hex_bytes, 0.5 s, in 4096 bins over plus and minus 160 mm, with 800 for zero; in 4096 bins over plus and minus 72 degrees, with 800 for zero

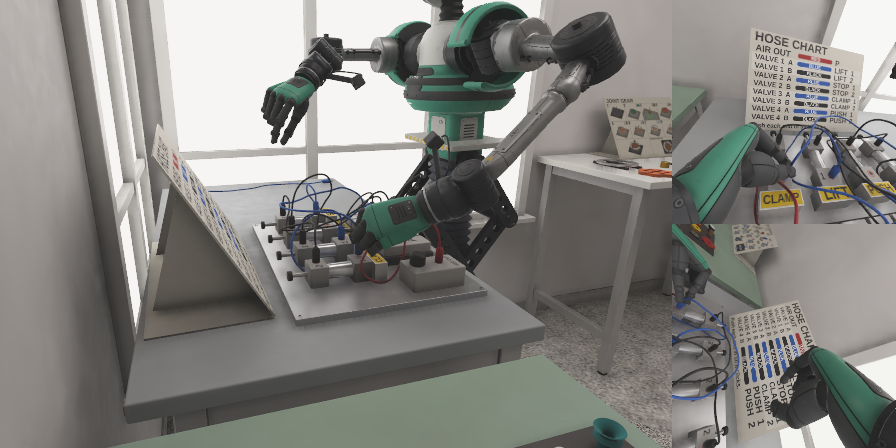R -118 128 967, -36 93 -6, -35 -20 -92, 14, tips 15 26 125, 15 68 125, 6 43 74, -10 40 66, -22 39 59. L 46 275 764, -37 67 65, 89 4 46, 0, tips 17 -40 126, 17 -53 126, 7 -44 71, -10 -41 63, -21 -39 57. Base. Camera 365, 0 31 95, 100 0 0

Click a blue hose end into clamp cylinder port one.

800800800800800800D9F8008008008008008008008008008008008008008008008947E5790800800800FFF800800800800800800800800800800800800800800800800800800
